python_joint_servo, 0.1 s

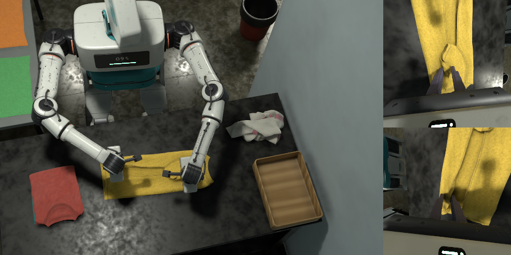R joints 98 11 -106 65 -61 93 -41, 464 -58 29, -35 0 -94, 94 3 -35, 23. L joints 100 18 -117 49 121 -96 -62, 538 202 32, -32 0 -95, -95 -2 32, 26. Torso joints 198. Base. Camera 1182 7 1882, -41 12 -90, 13 99 7
right.servo_j([1.707, 0.184, -1.855, 1.132, -1.058, 1.621, -0.707])
right.gripper.move(0.023)
left.servo_j([1.746, 0.313, -2.036, 0.858, 2.118, -1.671, -1.086])
left.gripper.move(0.026)
torso.move(0.198)
base.move(0.000, 0.000, 0.000)

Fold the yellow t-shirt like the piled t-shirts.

right.servo_j([1.738, 0.224, -1.862, 1.243, -1.110, 1.541, -0.650])
left.servo_j([1.787, 0.352, -2.071, 0.959, 2.114, -1.575, -1.050])
torso.move(0.200)
